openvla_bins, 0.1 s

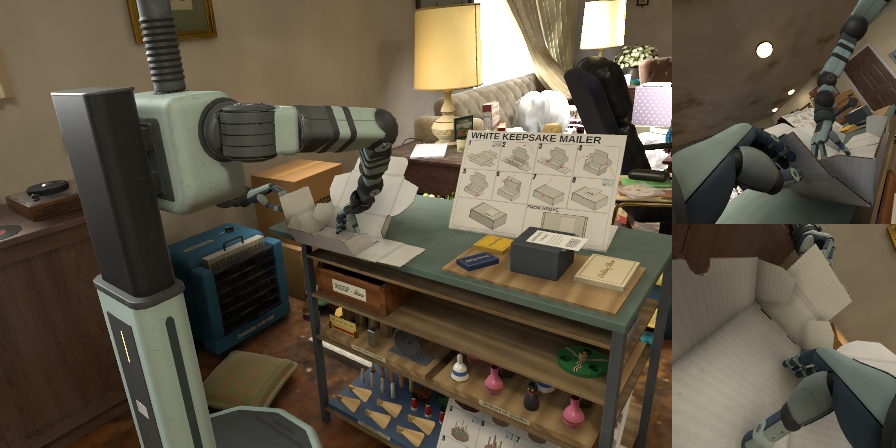R 38 32 1493, 8 92 37, -61 -25 75, 81, tips 13 -14 102, 18 86 105, 2 94 103, -11 91 102. L -161 -55 1532, 78 61 -11, -61 79 7, 10, tips 13 -28 105, 18 -50 105, 3 -51 106, -11 -51 102. Base. Camera 1283, -9 -93 -35

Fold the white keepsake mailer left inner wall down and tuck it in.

128 128 128 128 128 128 244 128 128 128 128 128 128 128 128 128 128 128 128 131 126 127 137 139 132 33 128 128 128 128 128 128 128 128 128 128 128 128 128 128 128
